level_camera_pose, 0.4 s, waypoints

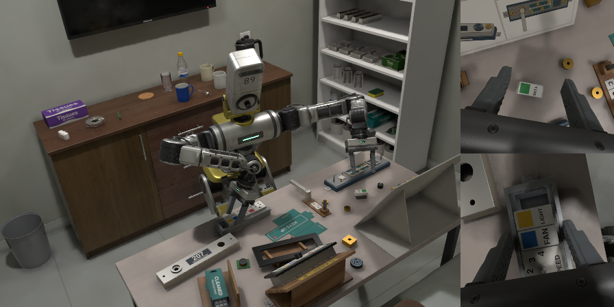R -75 1036 1258, -39 89 -25, -52 1 85, 61. L 425 953 1372, 1 81 -59, -100 0 -1, 62. Base. Camera 1084, -4 52 85, 100 9 0
R481759564461589475448501585061 L606738593501581441400500499062 B500500500

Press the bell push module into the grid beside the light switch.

R481752564461589475448501585061 L606744593 B499500500
